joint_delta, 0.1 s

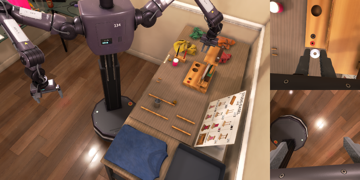R joints 12 118 -19 129 -68 17 125, 321 -400 1158, 0 0 -100, 0 -100 0, 110. L joints 18 128 -75 93 -37 34 32, 147 683 1108, -2 -2 -100, 73 69 -3, 19. Torso joints 900. Base. Camera 999 -154 2000, -57 21 -80, 30 95 3

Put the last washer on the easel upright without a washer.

R499500502500499500501500 L439451533347485584449481 B500500500
